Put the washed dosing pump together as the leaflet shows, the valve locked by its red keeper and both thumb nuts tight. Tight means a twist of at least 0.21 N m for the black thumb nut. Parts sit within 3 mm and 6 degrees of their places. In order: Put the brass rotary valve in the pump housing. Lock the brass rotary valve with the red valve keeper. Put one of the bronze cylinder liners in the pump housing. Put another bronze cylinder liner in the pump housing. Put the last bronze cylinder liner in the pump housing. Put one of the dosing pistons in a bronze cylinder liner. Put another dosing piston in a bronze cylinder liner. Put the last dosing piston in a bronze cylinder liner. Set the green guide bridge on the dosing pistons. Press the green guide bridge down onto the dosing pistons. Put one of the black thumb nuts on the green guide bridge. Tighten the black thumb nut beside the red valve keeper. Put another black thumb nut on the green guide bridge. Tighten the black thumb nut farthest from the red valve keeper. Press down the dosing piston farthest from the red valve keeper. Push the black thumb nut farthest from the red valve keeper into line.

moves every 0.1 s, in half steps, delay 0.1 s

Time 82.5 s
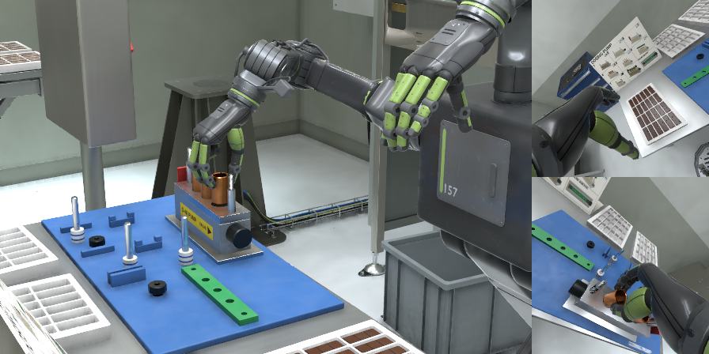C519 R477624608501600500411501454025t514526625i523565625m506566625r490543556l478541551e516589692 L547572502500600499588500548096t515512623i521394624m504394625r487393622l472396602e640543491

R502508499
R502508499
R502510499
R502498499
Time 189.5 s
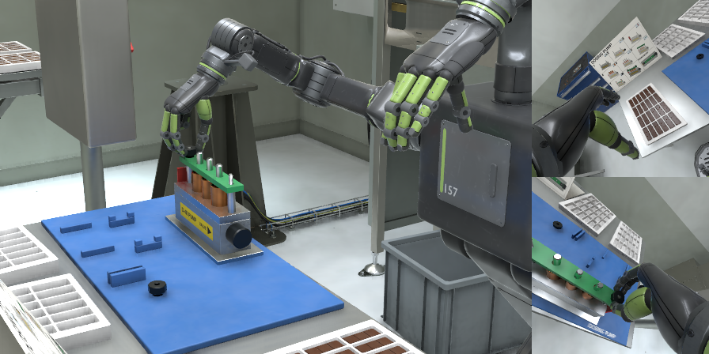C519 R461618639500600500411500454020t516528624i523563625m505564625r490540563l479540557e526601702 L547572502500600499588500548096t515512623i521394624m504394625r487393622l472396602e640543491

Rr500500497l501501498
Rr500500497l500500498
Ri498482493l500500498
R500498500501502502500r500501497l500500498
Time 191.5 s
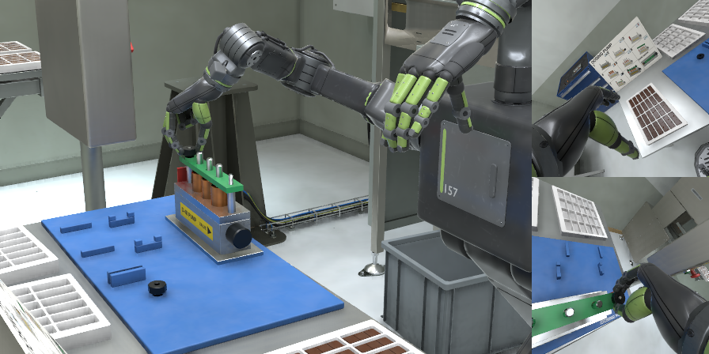C519 R461618638500600500403500524019t509528624i525559624m508566625r490543556l478542551e519594696 L547572502500600499588500548096t515512623i521394624m504394625r487393622l472396602e640543491

R502496506500532500500
R502496506500530500500t516537483m496477489
R502496506500524500500
R502496508500516500500
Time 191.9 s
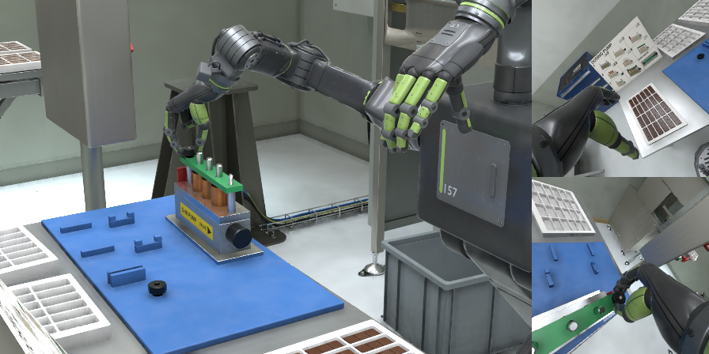C519 R460618638500600500410500543019t511528624i523560624m506566626r490543556l478542551e517590693 L547572502500600499588500548096t515512623i521394624m504394625r487393622l472396602e640543491

R504496507501514502500t514538483m502479490
R504496505501514502500
R502496506500512500500
R501496504500512500500
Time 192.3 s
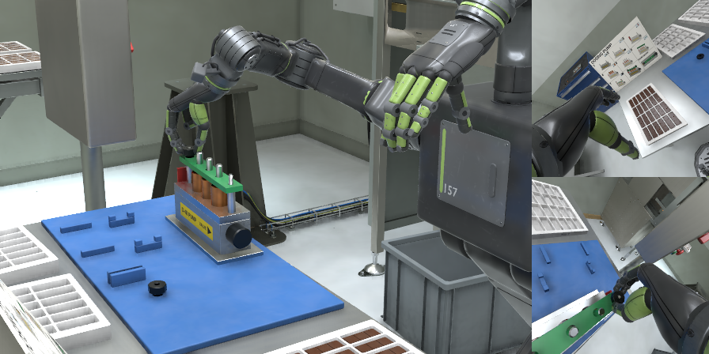C519 R461618639500600500413500550020t513528624i524562625m507565625r490543556l478542551e516589692 L547572502500600499588500548096t515512623i521394624m504394625r487393622l472396602e640543490

R502496501500520500500i497483493
R502498501500526500500
R501498502500518500500
Rt515538482m497478489
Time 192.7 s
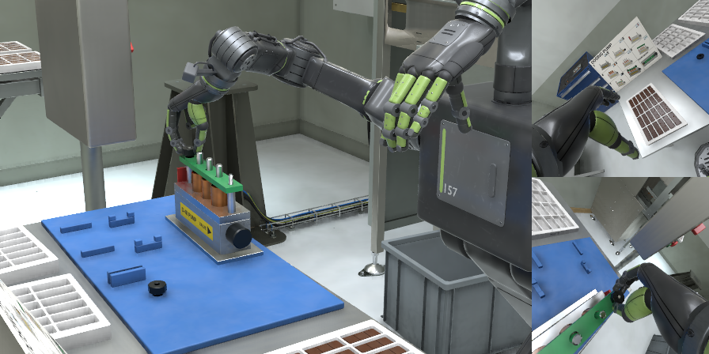C519 R461618639500600500420500561020t512528624i526561625m508565625r490543556l478542551e514587690 L547572502500600499588500548096t515512623i521394624m504394625r487393622l472396602e640543490

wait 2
Rt513530489i496488496m498483493
Rt505510498i498496499m499494498
Rt500499500i500501500m500501500
Rt500497500i500503500m501503500
R502498501t501496500i501505500m501505500
Rt504486499i500517500m500515499r500498503l500499501
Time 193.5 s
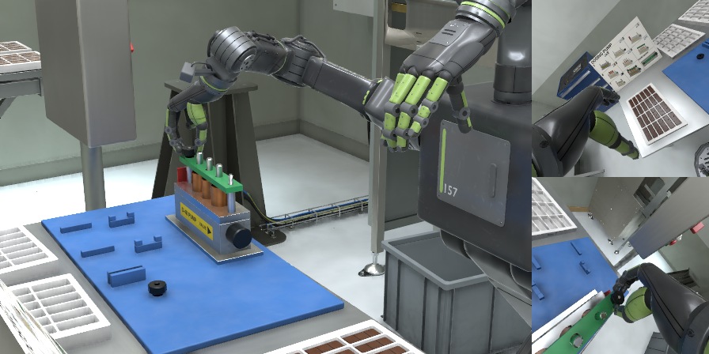C519 R460618639500600500421500562024t510526624i526562625m508567626r490543556l478542551e513587689 L547572502500600499588500548096t515512623i521394624m504394625r487393622l472396602e640543490

Rt505486500i499518500m499511500r500497504l501498505
Rt503492500i498512500r500498507l500499504
Rt501499500i498503500m499501500r500500505l500499503
Rt500502500m499499500r500500503l500500502
